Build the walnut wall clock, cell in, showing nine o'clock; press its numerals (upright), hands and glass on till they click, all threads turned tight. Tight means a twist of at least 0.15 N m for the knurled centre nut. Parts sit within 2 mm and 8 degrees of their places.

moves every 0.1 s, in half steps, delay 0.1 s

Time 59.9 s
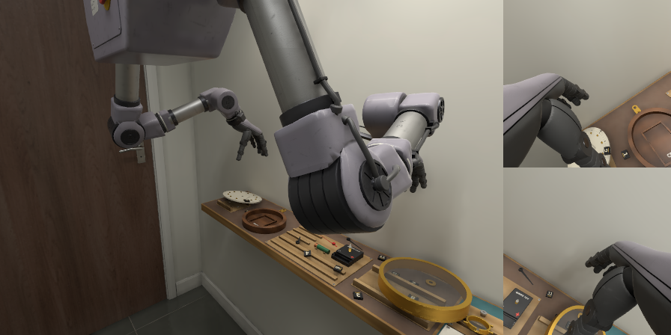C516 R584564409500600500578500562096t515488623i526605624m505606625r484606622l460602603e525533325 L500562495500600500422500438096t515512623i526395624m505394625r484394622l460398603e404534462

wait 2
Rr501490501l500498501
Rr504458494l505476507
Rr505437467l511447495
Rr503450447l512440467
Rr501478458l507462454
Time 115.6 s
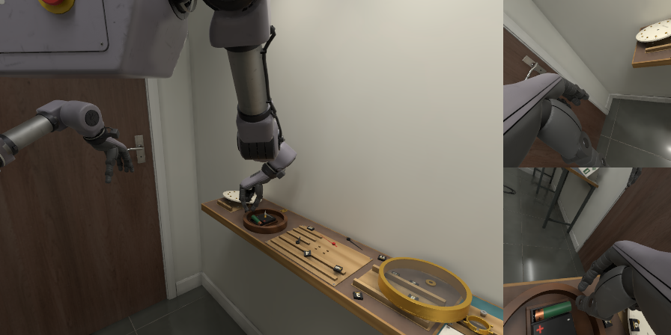C516 R498608479490599495401490507000t515536624i521555625m505544574r489540566l473537559e505532413 L392571464500600500489500401096t515512623i526395624m505394625r484394622l460398603e348543373

R506514506t500503500i500495500
Rt500503500
Rt500503501
R499500498t500504501
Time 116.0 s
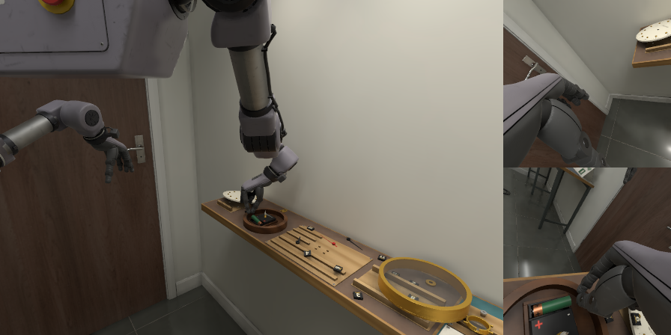C516 R498609480489599495401490507000t515539624i521551626m505544574r489540566l473537559e506529416 L392571464500600500489500401096t515512623i526395624m505394625r484394622l460398603e348543373

Rt500503500
Rt500505498i499494498m500500499r500500499
Rt500505498m500500497r500500497l500501498
R500502500l500500498
R500506500m500500497r500500497l500500497
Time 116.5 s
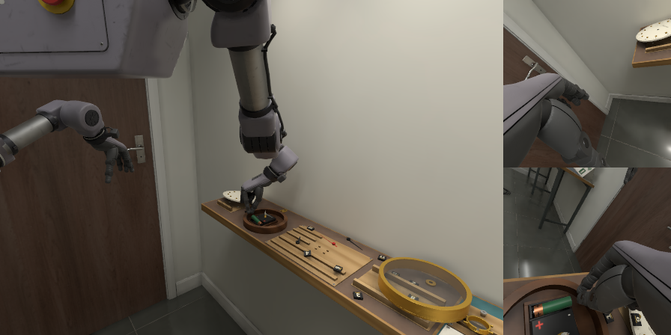C516 R498609480490599495401490507000t515541625i521550626m505544572r489540564l473538558e506530415 L392571464500600500489500401096t515512623i526395624m505394625r484394622l460398603e348543373

R500510500m500500497r500501498l500500498
R500512500498500501500r500501498l500501498
R500512500r500501498
R502510499m500500499
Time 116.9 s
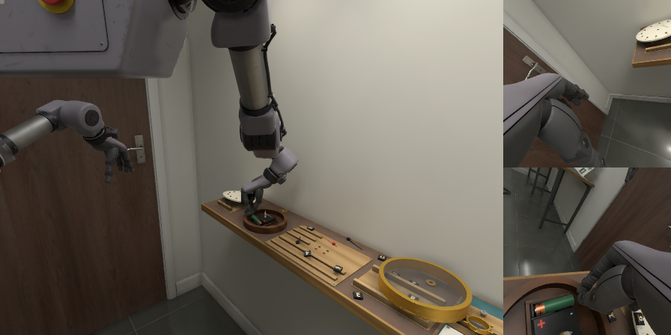C516 R498611479489599495401490507000t515541625i521550626m505544569r489541562l473538556e506528417 L392571464500600500489500401096t515512623i526395624m505394625r484394622l460398603e348543373

R503508497
R504504494
R504500494
R504500494t501504498
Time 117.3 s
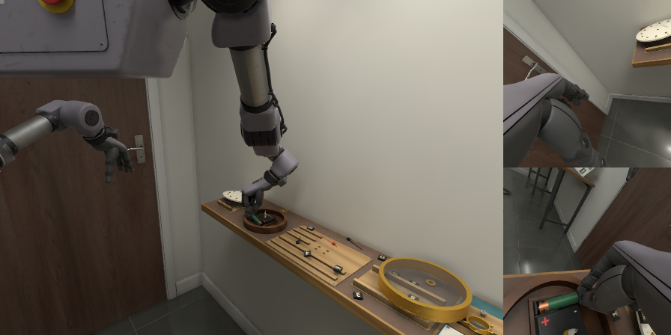C516 R499613479489599495401490507000t514541625i521550626m505544568r488541561l473539555e506527419 L392571464500600500489500401096t515512623i526395624m505394625r484394622l460398603e348543373

R503500495i500496498
hold
R498500501
R496500506
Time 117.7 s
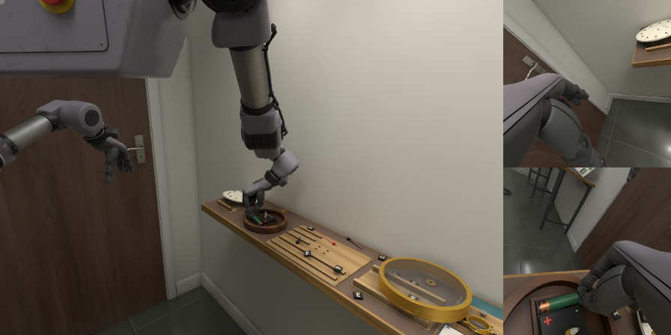C516 R499613478489599495401490507000t514541624i521550625m505544568r488541561l473539555e506528417 L392571464500600500489500401096t515512623i526395624m505394625r484394622l460398603e348543373

R496496508
R497492505
R499488503
R500488500t501503499i500496499
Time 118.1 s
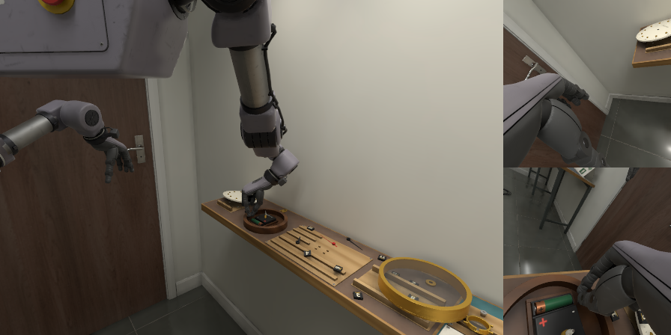C516 R499612479489599495401490507000t515541624i521550625m505544568r488541561l473539555e506528417 L392571464500600500489500401096t515512623i526395624m505394625r484394622l460398603e348543373

R499488498
R500488500t500503499
R500488500
R500488500
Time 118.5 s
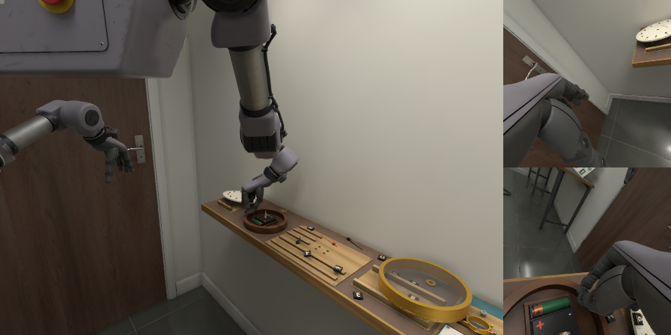C516 R498609479489599495401490507000t515540624i521550625m505544568r488541561l473539555e506530415 L392571464500600500489500401096t515512623i526395624m505394625r484394622l460398603e348543373

R499488498
R500488500
R500488500
R500488500
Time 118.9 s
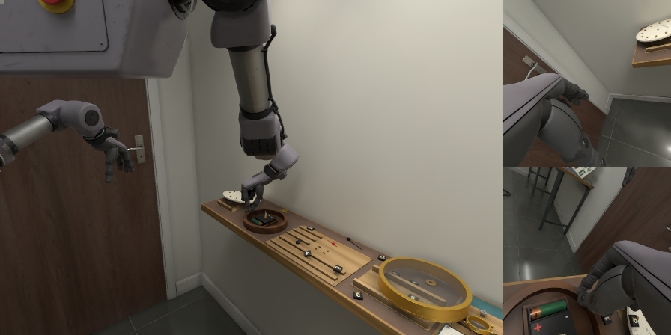C516 R498607479489599495401490507000t514540624i521550625m505544568r488541561l473539555e506531413 L392571464500600500489500401096t515512623i526395624m505394625r484394622l460398603e348543373

R500488500
hold
hold
hold
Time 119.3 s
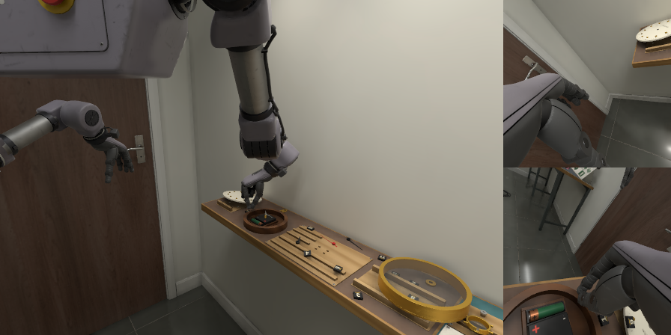C516 R498605479489599495401490507000t514540624i521550625m505544568r488541561l473539555e506532412 L392571464500600500489500401096t515512623i526395624m505394625r484394622l460398603e348543373

hold
Lm500512501r501507501l500501500
Lm500543488r503533498l504518506
Lm500558464r505561474l510548499
Li500501500m500543455r504554453l512561473
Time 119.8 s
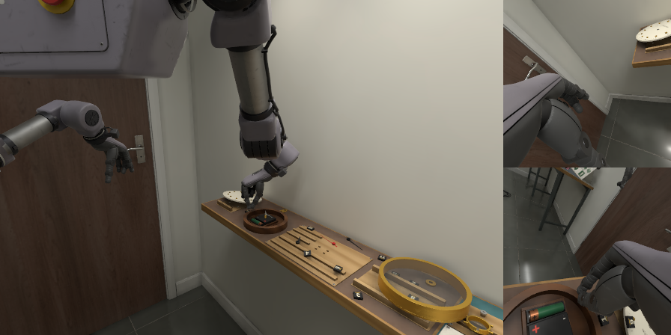C516 R498605479489599495401490507000t514540624i521550625m505544568r488541561l473539555e506532412 L392571464500600500489500401087t515512623i526395624m505425620r486417622l463410608e348543373

Lm500519466r502529451l508541454
Lr500507473l502515460
Lm500502493
Lm500500495r500500495l500500494
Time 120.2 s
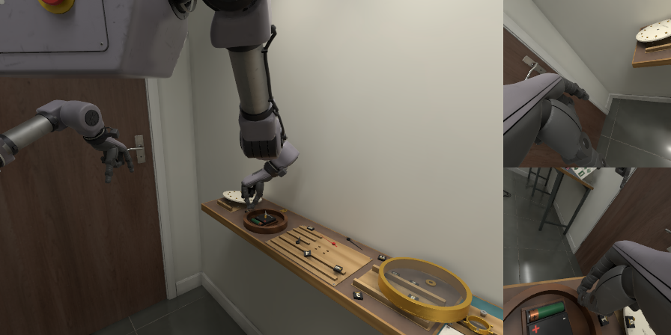C516 R498605479489599495401490507000t514540624i521550625m505544568r488541561l473539555e506532412 L392571464500600500489500401071t515512623i526396624m505456577r489461570l473462562e348543373

Lm500500497
L502500499499500498500
L508500498499498492500
L514500498498496486500
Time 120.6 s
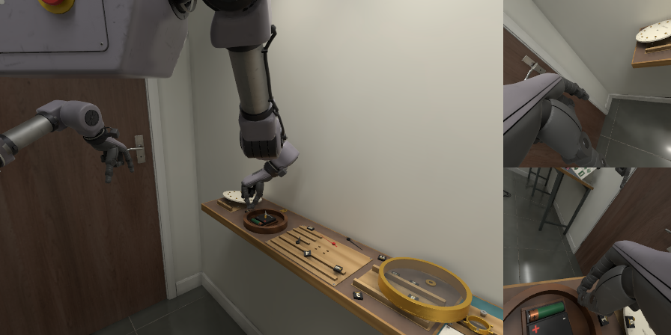C516 R498605479489599495401490507000t514540624i521550625m505544568r488541561l473539555e506532412 L393571464501600500489500401071t515512623i526396624m505456574r489460566l473463560e348543373

L522500495496496480500
L527496493496494474500
L531494492494492470500
Ri500497499 L535492491490490463500
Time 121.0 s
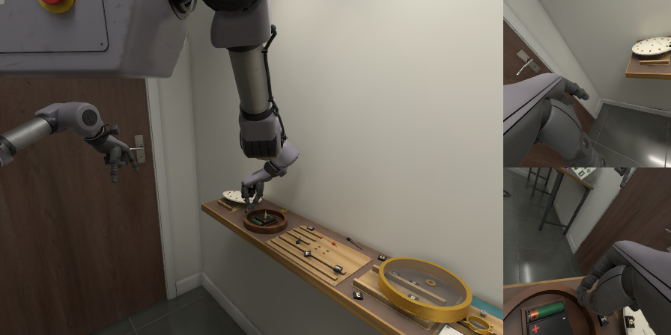C516 R498605479489599495401490507000t514540624i521550625m505544568r488541561l473539555e506532412 L398570463517599498493499400071t515512623i526396624m505456574r489460566l473463560e348542372

L539486491488486456500
L539480491486484452500
L539474491483482447500
L537468492479478442500
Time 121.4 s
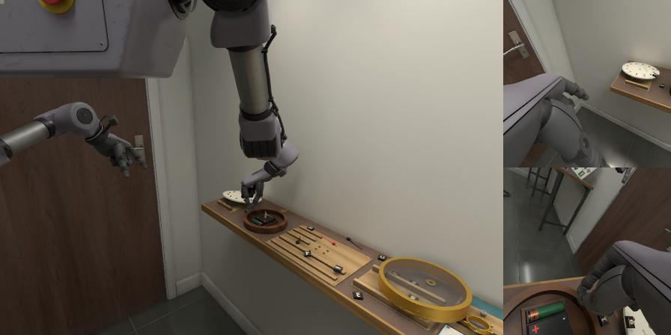C516 R498605479489599495401490507000t514540624i521550626m505544568r488541561l473539555e506532412 L409566461552585492503489401071t515512623i526396624m505456574r489460566l473463560e345541371

L532460496474474435500
L527452500469470430500
L517446507466468429500
L505442515461464425500
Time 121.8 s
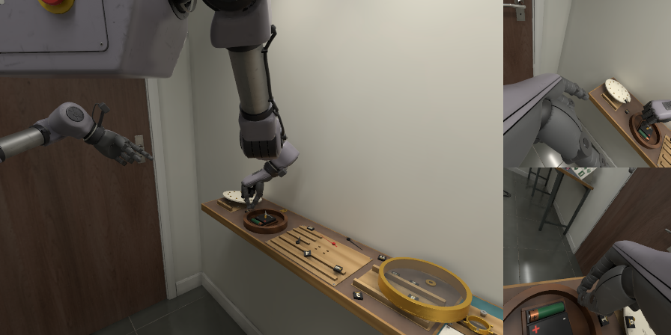C516 R498605479489599495401490507000t514540624i521550626m505544568r488541561l473539555e506532412 L416554461587549493512465407071t515512623i526396624m505456574r489460566l473463560e342540370

L489438525455460420500
L473438534450460418500
L456440544445458415500
L438448554440454412500
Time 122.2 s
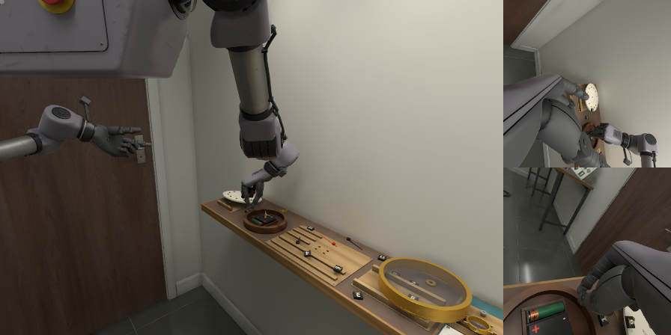C516 R498605479489599495401490507000t514540624i521550626m505544568r488541561l473539555e506532412 L411539468599493514505429429071t515512623i526396624m505456574r489460566l473463560e339538368

L417458561437450409500
L399474565434450408500
L383492566433450406500
L364512568430446403500
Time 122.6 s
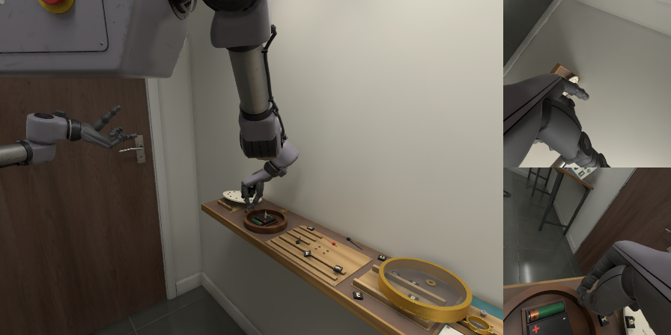C516 R498605479489599495401490507000t514540624i521550626m505544568r488541561l473539555e506532412 L393532481573456552475412460071t515512623i526396624m505456574r489460566l473463560e336536367

L351534559430444401500
L344556549429442399500
L346576536432442400500
L345594521433440400500
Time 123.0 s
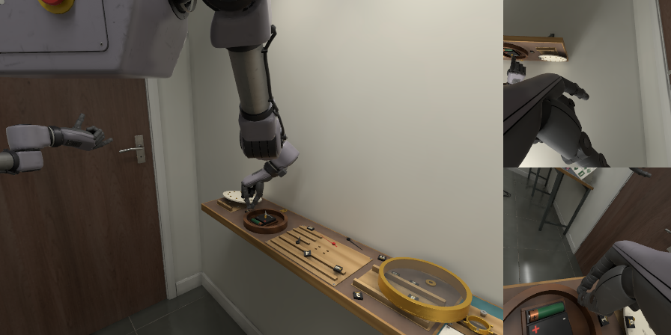C516 R498605479489599495401490507000t514540624i521550626m505544568r488541561l473539555e506532412 L355543495502468595423439481071t515512623i526396624m505456574r489460566l473463560e331532366

Ri500496499 L349606503438438400500
L358616485440436400500
L372622468443434403500
L386624453446434406500
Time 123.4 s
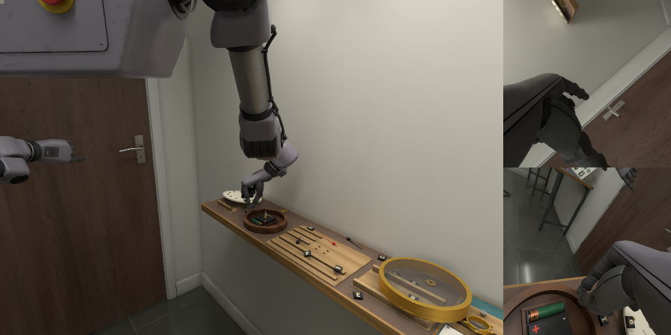C516 R498605479489599495401490507000t514540624i521549625m505544568r488541561l473539555e506532412 L323568492457526586410491458071t515512623i526396624m505456574r489460566l473463560e327529364

L402622439449432409500
L418612436453432414500
L437596449457434426500
L467570475459446444500
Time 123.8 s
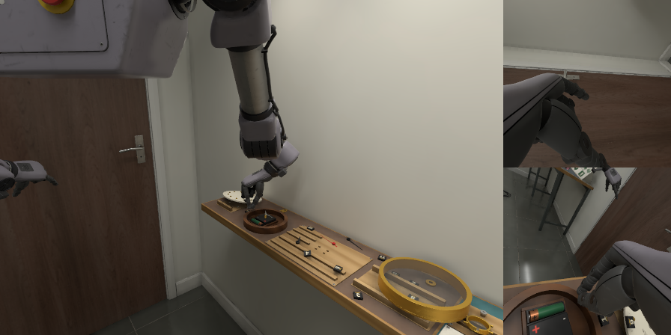C516 R498605479489599495401490507000t514540624i521549625m505544568r488541561l473539555e506532412 L307591479455573551439517423071t515512623i526396624m505456574r489460566l473463560e325527363

L496544501462462460500
Ri500498499 L520526515464476468500
L537514515467484471500
L546508512470490472500
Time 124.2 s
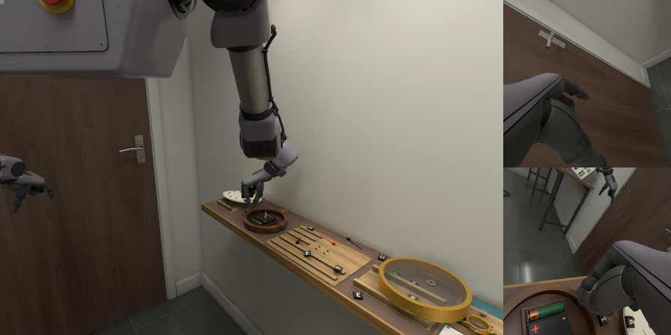C516 R498605479489599495401490507000t514539624i521548625m505544568r488541561l473539555e506532412 L308601478471594519465508407071t515512623i526396624m505456574r489460566l473463560e326529371

Rt501503499i500501500m500500501r500500501 L552502510472496471500
Ri500501500m500500502l500500501 L553498508474502473500
Rr500500502 L553492508477504474500
L552490504480504477500
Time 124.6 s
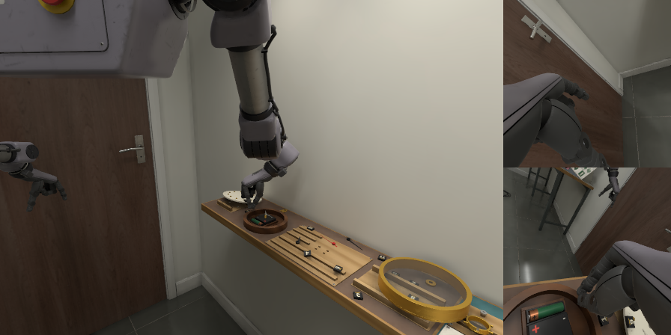C516 R498605479489599495401490507000t514538624i520548625m505544570r489541562l473539556e506532412 L320601479492600498467495406071t515512623i526396624m505456574r489460566l473463560e328530381

L547486503483506480500
L540486501486506482500
L532486502489506485500
L526488502492506488500
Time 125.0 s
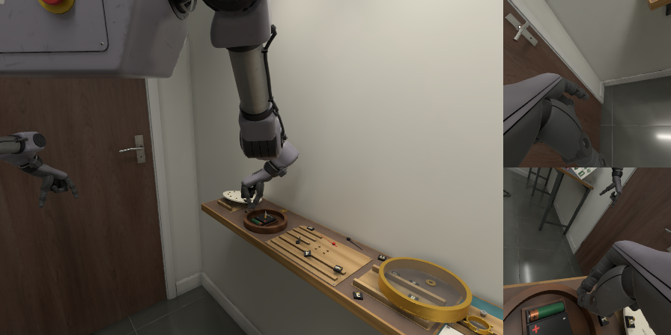C516 R498605479489599495401490507000t514538624i520548625m505544570r489541563l473539556e506532412 L329599479504599488463491408071t515512623i526396624m505456574r489460566l473463560e329530385

L519492500495504491500
L511496501496502495500
hold
hold
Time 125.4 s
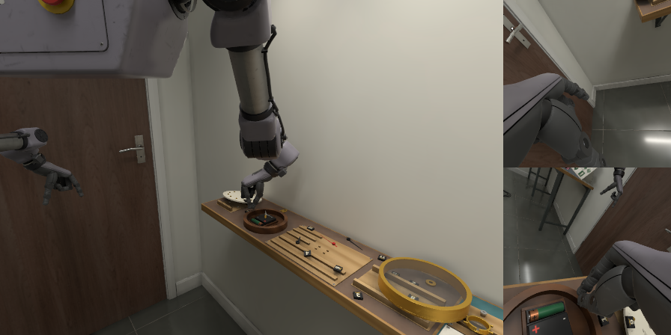C516 R498605479489599495401490507000t514538624i520548625m505544570r489541563l473539556e506532412 L333597479509598484460489409071t515512623i526396624m505456574r489460566l473463560e330530388

hold
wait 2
R498486488
R496472470499504498500t500503498
R507472443499520498500i500502500 L499500498
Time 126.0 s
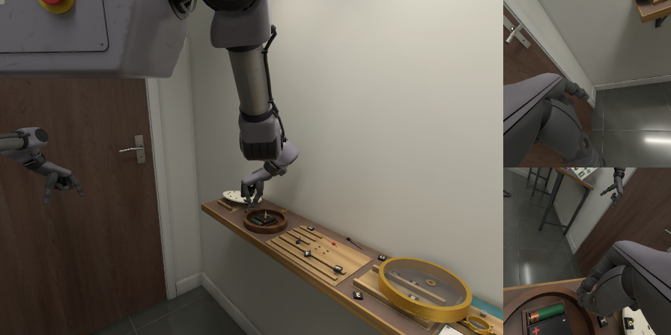C516 R498602477490599495401490508000t513538624i520548625m505544570r489541563l473539556e506536407 L333597479509598484460489409071t515512623i526396624m505456574r489460566l473463560e330530388

R520478420499536496500t501504499i500501500
R533484403498554494500t501504499m500500499r500500499
R536486398498568494500l500500499
R537488395500576494500i500501500r500500498
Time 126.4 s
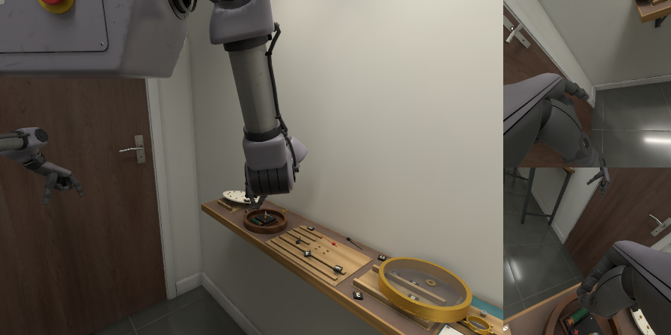C516 R503598462493600497407494536000t513538624i520548625m505544570r489541562l473539556e509545385 L333597479509598484460489409071t515512623i526396624m505456574r489460566l473463560e330530387

R538490397500578494500m500500499
R537490402500578494500
R537488402500578494500
R537490406500568494500
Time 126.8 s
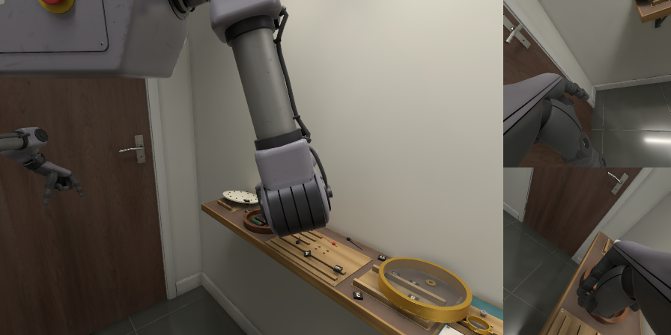C516 R511596441497600499439498580000t513538624i520548625m505544569r488541561l473539555e516545348 L333597479509598484460489409071t515512623i526396624m505456574r489460566l473463560e330530388

R536490410501558496500
R529492427501542496500
R520494447499526496500
R510496472499514498500
